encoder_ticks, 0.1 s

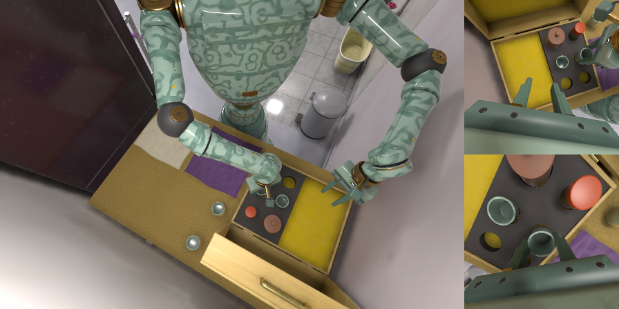R joints 80 3 -114 69 -119 70 -142, 479 2 62, 8 2 -100, 25 -97 0, 47. L joints 76 43 -81 85 108 -75 -5, 556 192 200, 18 -36 -91, -90 -44 -1, 38. Torso joints 410. Base. Camera 656 -112 880, -38 2 -93, 12 99 -2
2962,2082,754,2829,697,2850,430,47,2917,2538,1124,3010,3282,1198,1989,38,410,0,0,2048

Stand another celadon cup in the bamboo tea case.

2954,2079,752,2822,695,2844,430,40,2917,2538,1124,3010,3282,1198,1989,38,410,0,0,2048
